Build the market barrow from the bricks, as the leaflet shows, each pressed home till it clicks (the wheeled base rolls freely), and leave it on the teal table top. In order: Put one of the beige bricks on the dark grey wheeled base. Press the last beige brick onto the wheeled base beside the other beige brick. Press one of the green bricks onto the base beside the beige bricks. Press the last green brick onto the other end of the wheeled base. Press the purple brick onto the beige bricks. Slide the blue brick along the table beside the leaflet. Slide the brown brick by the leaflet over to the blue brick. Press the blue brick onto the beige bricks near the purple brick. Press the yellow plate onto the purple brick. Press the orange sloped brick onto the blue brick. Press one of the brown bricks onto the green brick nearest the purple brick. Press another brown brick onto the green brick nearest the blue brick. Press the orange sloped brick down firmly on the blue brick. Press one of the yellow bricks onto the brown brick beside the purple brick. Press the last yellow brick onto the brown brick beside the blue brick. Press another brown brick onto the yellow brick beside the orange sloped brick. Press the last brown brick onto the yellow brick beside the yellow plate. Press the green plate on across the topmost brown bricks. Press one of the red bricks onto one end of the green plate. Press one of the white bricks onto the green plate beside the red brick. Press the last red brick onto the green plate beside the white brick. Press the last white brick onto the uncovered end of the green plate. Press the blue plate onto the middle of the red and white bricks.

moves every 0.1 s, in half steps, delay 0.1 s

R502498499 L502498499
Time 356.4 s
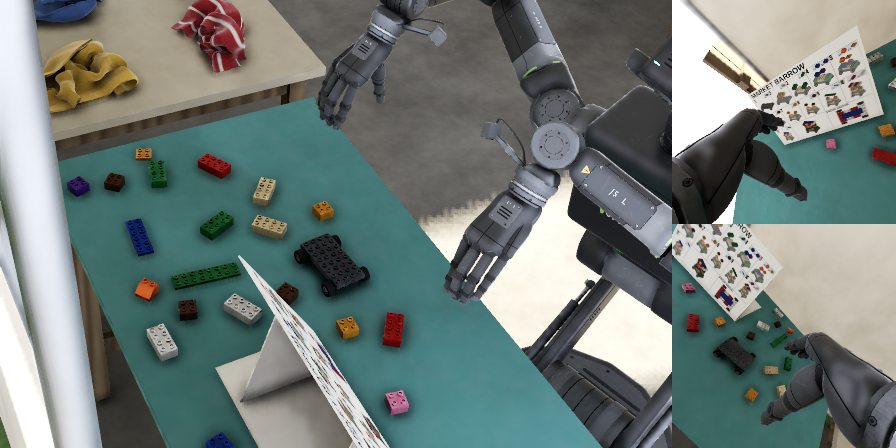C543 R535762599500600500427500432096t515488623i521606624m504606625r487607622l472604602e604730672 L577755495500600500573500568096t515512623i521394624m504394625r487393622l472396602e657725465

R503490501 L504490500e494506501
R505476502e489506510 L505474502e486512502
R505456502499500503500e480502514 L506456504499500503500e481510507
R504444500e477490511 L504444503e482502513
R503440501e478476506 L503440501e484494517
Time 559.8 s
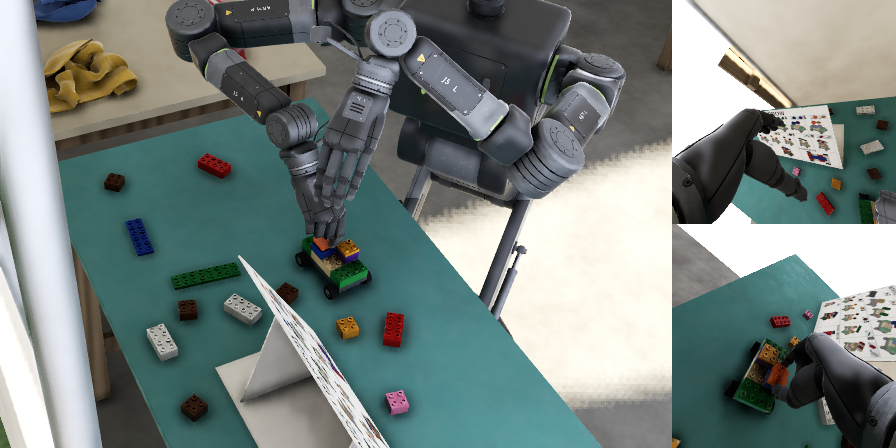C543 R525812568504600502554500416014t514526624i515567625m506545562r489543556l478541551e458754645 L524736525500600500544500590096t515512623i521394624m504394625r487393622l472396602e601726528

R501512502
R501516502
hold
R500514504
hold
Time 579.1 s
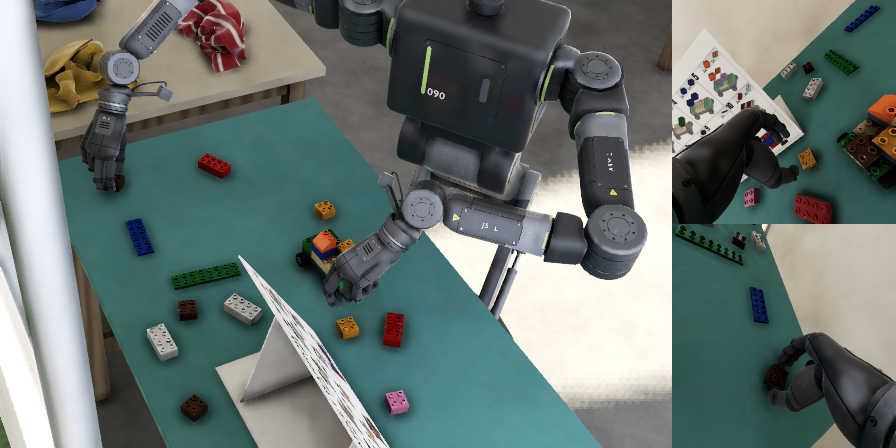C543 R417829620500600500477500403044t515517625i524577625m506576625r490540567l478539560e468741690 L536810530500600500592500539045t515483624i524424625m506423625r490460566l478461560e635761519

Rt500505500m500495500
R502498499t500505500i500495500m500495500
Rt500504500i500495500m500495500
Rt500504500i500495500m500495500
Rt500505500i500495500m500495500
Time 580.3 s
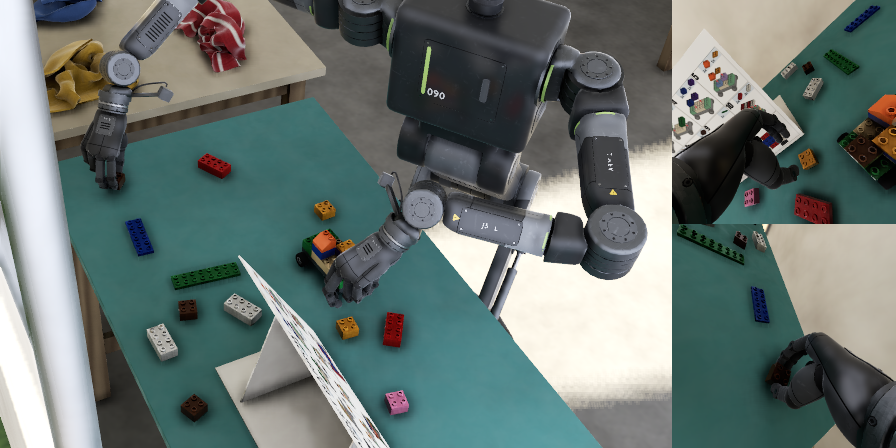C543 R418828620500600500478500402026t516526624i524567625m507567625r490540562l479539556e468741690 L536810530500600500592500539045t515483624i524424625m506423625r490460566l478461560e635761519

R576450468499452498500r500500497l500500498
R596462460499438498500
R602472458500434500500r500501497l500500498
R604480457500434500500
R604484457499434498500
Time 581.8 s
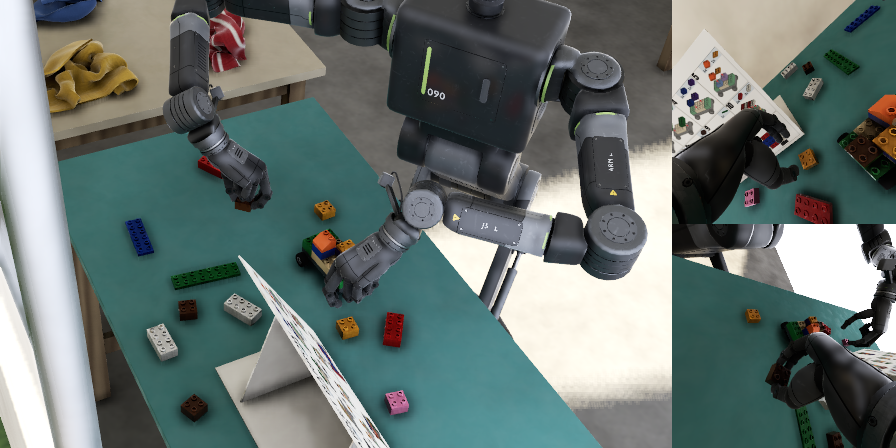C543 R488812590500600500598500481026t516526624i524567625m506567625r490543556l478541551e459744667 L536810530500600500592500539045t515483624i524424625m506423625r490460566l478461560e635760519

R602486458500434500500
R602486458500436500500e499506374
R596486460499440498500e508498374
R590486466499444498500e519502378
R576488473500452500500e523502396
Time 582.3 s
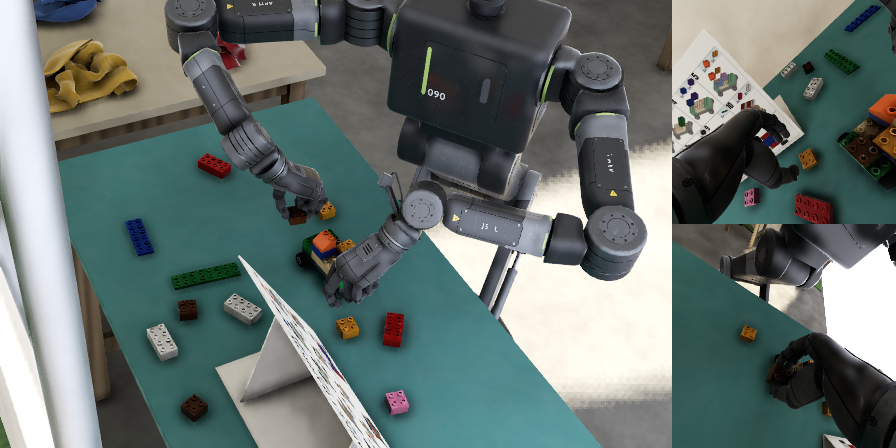C543 R513810580500600500593500536026t516526624i524567625m506567625r490543556l478541551e457746637 L536810530500600500592500539045t515483624i524424625m506423625r490460566l478461560e635761519

R559490479500464500500
R534494488500480500500
hold
hold
hold
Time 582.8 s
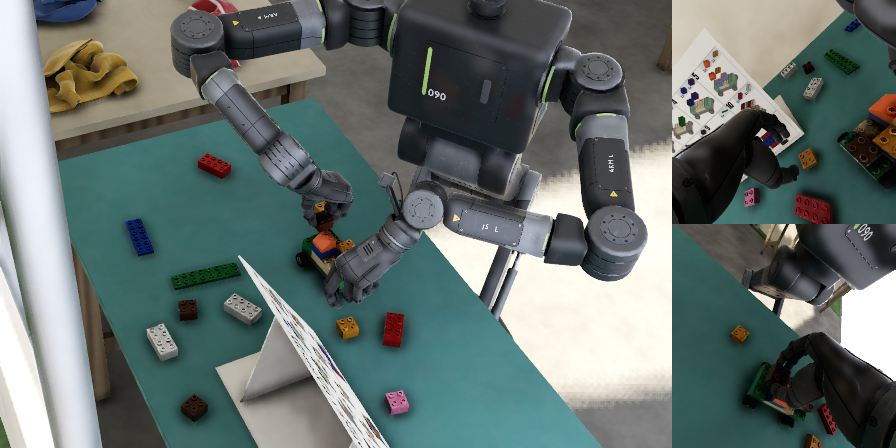C543 R523808576500600500583500555026t516526624i524567625m506567625r490543556l478541551e461746620 L536810530500600500592500539045t515483624i524424625m506423625r490460566l478461560e635761519

L503498501
R503500501500498500500
R503512501
R503524501500498500500
R501530502
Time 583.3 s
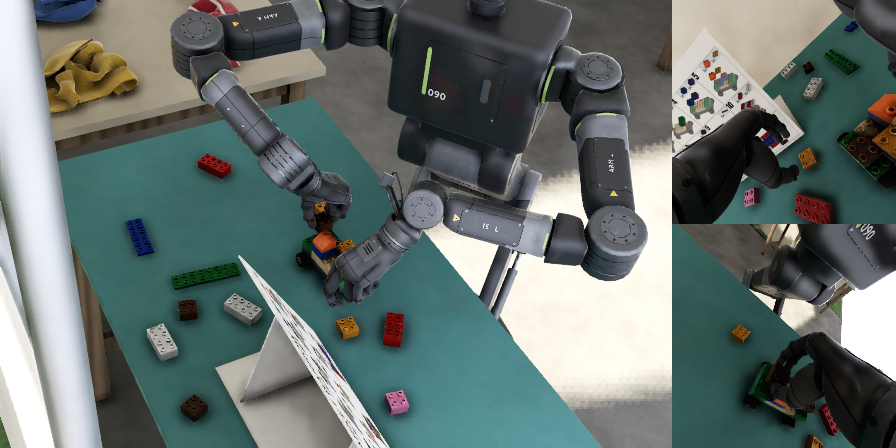C543 R523810576500600500583500556026t516526624i524567625m506567625r490543556l478541551e462747620 L536810530500600500592500539045t515483624i524424625m506423625r490460566l478461560e635761519

R501526502
R503518501
R504512500
R504510500
R503510501
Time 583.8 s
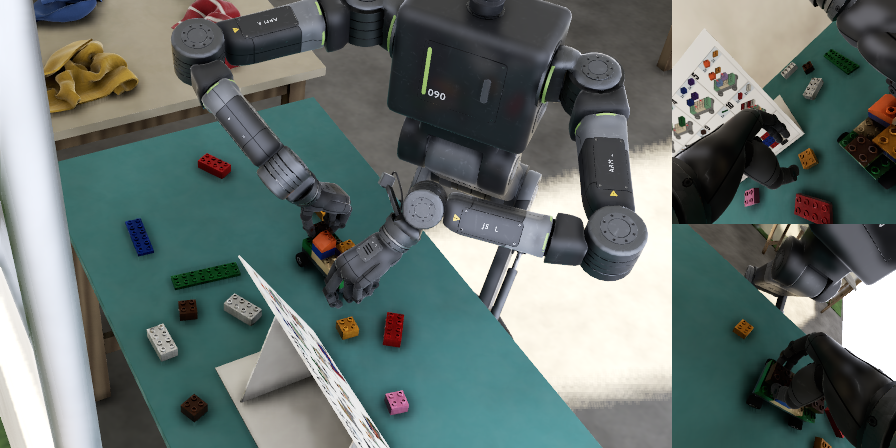C543 R523816576500600500583499556026t516526624i524567625m506567625r490543556l478541551e462750620 L536810530500600500592500539045t515483624i524424625m506423625r490460566l478461560e635761519

R502508499
R500508500
R501510502
R499514503
R498512501
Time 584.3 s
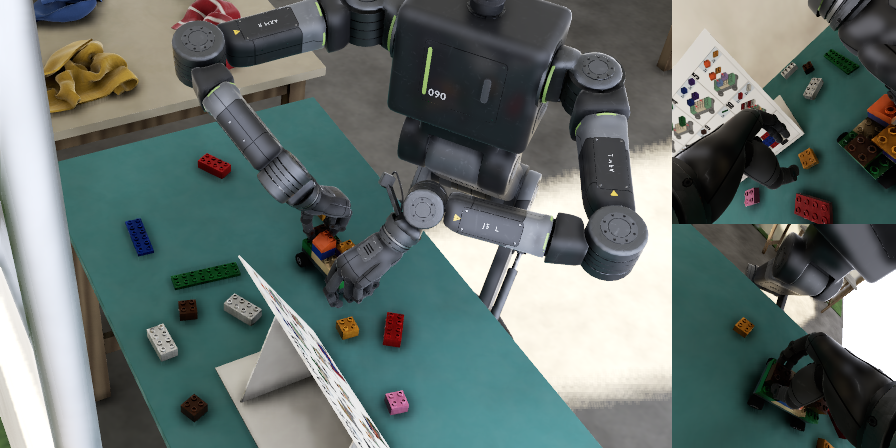C543 R523817576501600500583499556026t515526624i524567625m506567625r490543556l478541551e462751619 L536810530500600500592500539045t515483624i524424625m506423625r490460566l478461560e635761519

hold
hold
hold
R498512501t502523493i498488497m500488495r499500500l500501500
R498516501t502529490i498485496m500485494
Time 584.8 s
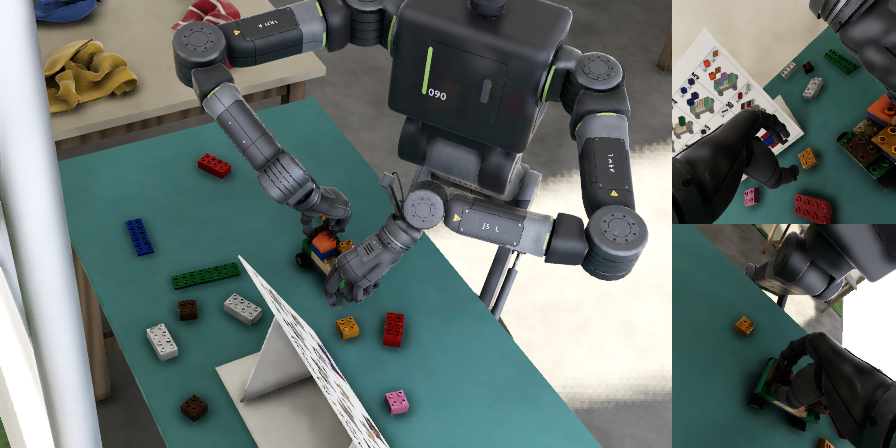C543 R523818576501600500583499556026t515526624i524567625m506567625r490543556l478541551e462751619 L536810530500600500592500539045t515483624i524424625m506423625r490460566l478461560e635761519

Rt503530490i498484496m499484494
Rt502523493i498488497m499488496
R498506501t500508498i499496499m500496499
R500498500t500499500i500501500m500501500
R500496500t500499500i500501500m500501500
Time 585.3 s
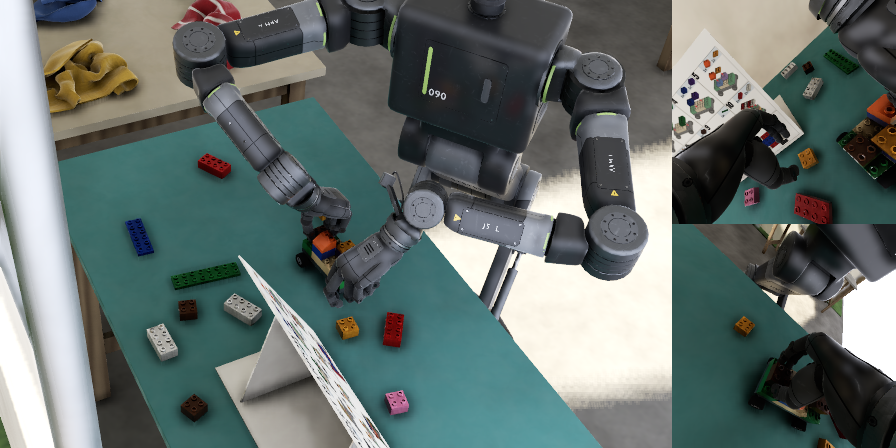C543 R523818576500600500583499556027t515525624i523568625m507567625r490543556l478542551e462752619 L536810530500600500592500539045t515483624i524424625m506423625r490460566l478461560e635761519

Rt500498500i500502500m500501500
Rt500498500i500502500m500502500
R503494501t500494500i500505500m500506500r500499501l500499501e499490498
R503482501t500494500i500506500m500508500r500499502l501498503
R502468499m500505500r500498506l501498506
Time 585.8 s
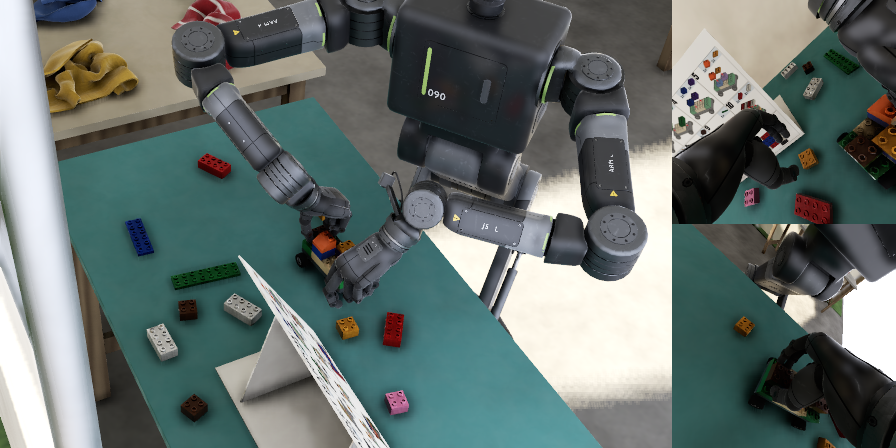C543 R523817576500600500583499556037t515521624i524573625m506573625r490542556l478541552e462751619 L536810530500600500592500539045t515483624i524424625m506423625r490460566l478461560e635761519

R503466488508500494500r500499504l501499504
R504470476515500486500r501498504
R504476467522500481500r501499503l500500502
R503476465522500481500r500499503
R503478465523500482500
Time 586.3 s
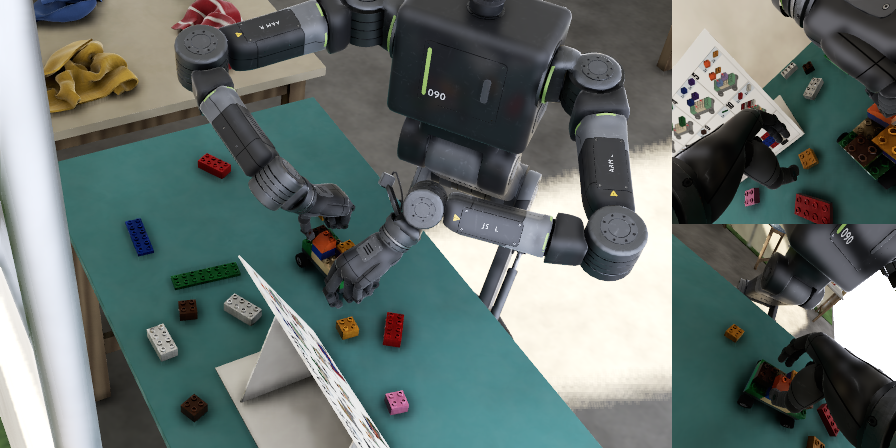C543 R523810571510599511582485555044t515518624i524576625m507577625r491540563l478540557e464750615 L536810530500600500592500539045t515483624i524424625m506423625r490460566l478461560e635761519

R503480470521500483500r500500502l500500501
R504486480513500489500
Rr500501501l501500501
Rl501499501
hold
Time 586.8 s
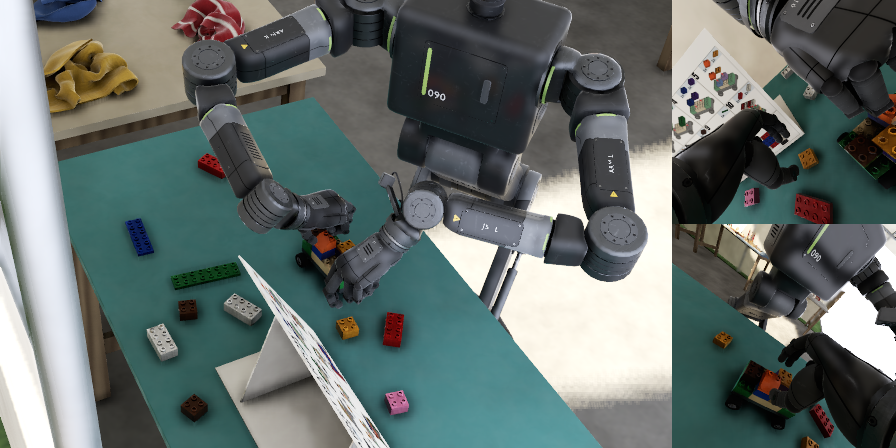C543 R524807566520595522580471553044t515518624i524576625m507577625r490540566l479540559e468753607 L536810530500600500592500539045t515483624i524424625m506423625r490460566l478461560e635761519

hold
hold
hold
R499500503
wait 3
Ri500501500
Rt516507501i501511500m500504501r500500502
